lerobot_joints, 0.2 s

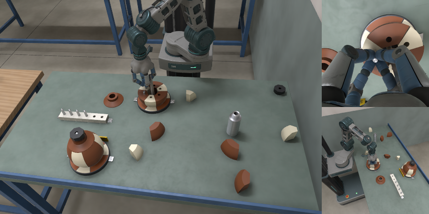R joints -46 97 7 119 0 54 -81, 377 -128 958, 0 0 -100, 86 51 0, 7, tips 0 -13 157, 13 0 157, 0 13 157, -13 0 157. Torso joints 592. Base. Camera 1253 166 1785, -65 -17 -74, -16 98 -9
{"j1.pos": -46.0, "j2.pos": 96.8, "j3.pos": 7.1, "j4.pos": 119.1, "j5.pos": 0.0, "j6.pos": 54.1, "j7.pos": -81.1, "grip.pos": 4, "thumb_x.pos": 0.0, "thumb_y.pos": -13.0, "thumb_z.pos": 156.9, "index_x.pos": 12.6, "index_y.pos": 0.0, "index_z.pos": 156.9, "middle_x.pos": 0.0, "middle_y.pos": 12.7, "middle_z.pos": 157.2, "ring_x.pos": -13.1, "ring_y.pos": 0.0, "ring_z.pos": 156.6, "t1.pos": 592.2, "forward.pos": 0.0, "left.pos": 0.0, "turn_left.pos": 0.0}

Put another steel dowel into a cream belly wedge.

{"j1.pos": -51.0, "j2.pos": 101.4, "j3.pos": 10.5, "j4.pos": 116.2, "j5.pos": 0.0, "j6.pos": 53.5, "j7.pos": -80.7, "grip.pos": 0, "thumb_x.pos": 0.0, "thumb_y.pos": -4.2, "thumb_z.pos": 152.6, "index_x.pos": -1.0, "index_y.pos": 0.0, "index_z.pos": 149.8, "middle_x.pos": 0.0, "middle_y.pos": -2.0, "middle_z.pos": 149.3, "ring_x.pos": -0.2, "ring_y.pos": 0.0, "ring_z.pos": 149.6, "t1.pos": 592.8, "forward.pos": 0.0, "left.pos": 0.0, "turn_left.pos": 0.0}
